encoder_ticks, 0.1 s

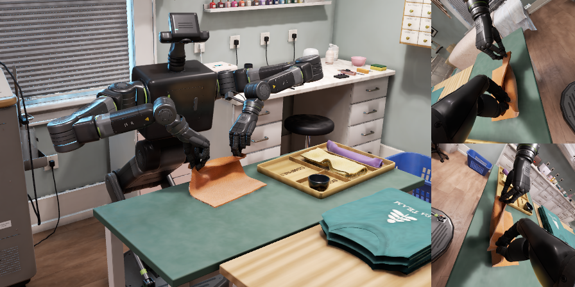R joints 90 56 -70 123 99 -67 -12, 404 -120 93, 0 0 -100, 23 97 0, 0, tips 16 38 125, 24 49 125, 6 50 124, -10 43 56, -22 42 51. L joints 121 48 -104 131 86 -48 25, 382 59 93, 0 0 -100, -46 89 0, 0, tips 14 -40 125, 24 -51 126, 6 -53 125, -10 -43 56, -22 -42 51. Torso joints 177. Base. Camera 1764 -915 738, -79 51 -34, 54 84 1
3072,2685,1255,3444,3174,1285,1915,0,16,38,125,24,49,125,6,50,124,-10,43,56,-22,42,51,3420,2592,865,3543,3032,1505,2331,0,14,-40,125,24,-51,126,6,-53,125,-10,-43,56,-22,-42,51,177,0,0,2048

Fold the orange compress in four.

3058,2628,1255,3322,3204,1261,1786,0,21,85,97,16,26,113,4,31,113,-10,43,56,-21,41,52,3401,2573,857,3499,2995,1506,2367,0,22,-84,98,17,-29,114,4,-32,113,-11,-43,56,-22,-41,51,177,0,0,2048
